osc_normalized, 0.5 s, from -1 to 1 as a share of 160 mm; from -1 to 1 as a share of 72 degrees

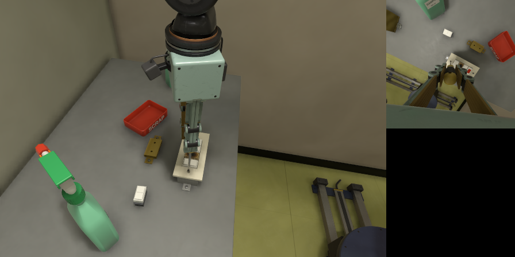R 951 -39 211, -1 0 -100, 34 -94 -1, 31. Base. Camera 903 312 631, 8 -67 -74, -98 -17 5

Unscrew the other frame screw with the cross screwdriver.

[-0.015, 0.015, 0.000, -0.001, 0.000, 0.596, 1.00, 0.000, 0.000, 0.000]
